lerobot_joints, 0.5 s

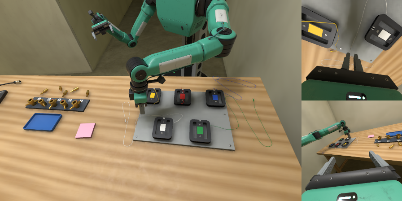R joints 26 27 8 114 -86 79 -26, 574 -229 185, 39 91 -16, 90 -41 -14, 110. L joints 88 36 -83 59 -97 87 -16, 783 345 63, 12 0 -99, 62 78 8, 13. Torso joints 495. Camera 1005 724 586, -40 -55 -74, -71 70 -13
{"right_j1.pos": 25.7, "right_j2.pos": 26.9, "right_j3.pos": 8.3, "right_j4.pos": 114.1, "right_j5.pos": -86.3, "right_j6.pos": 79.2, "right_j7.pos": -26.0, "right_grip.pos": 100, "left_j1.pos": 88.2, "left_j2.pos": 35.9, "left_j3.pos": -83.1, "left_j4.pos": 58.9, "left_j5.pos": -97.2, "left_j6.pos": 87.5, "left_j7.pos": -15.7, "left_grip.pos": 12, "t1.pos": 495.1}

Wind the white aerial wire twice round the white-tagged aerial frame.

{"right_j1.pos": 25.7, "right_j2.pos": 27.0, "right_j3.pos": 8.3, "right_j4.pos": 114.2, "right_j5.pos": -86.2, "right_j6.pos": 79.2, "right_j7.pos": -26.0, "right_grip.pos": 100, "left_j1.pos": 86.5, "left_j2.pos": 30.2, "left_j3.pos": -83.7, "left_j4.pos": 48.6, "left_j5.pos": -94.7, "left_j6.pos": 90.7, "left_j7.pos": -19.6, "left_grip.pos": 12, "t1.pos": 495.1}
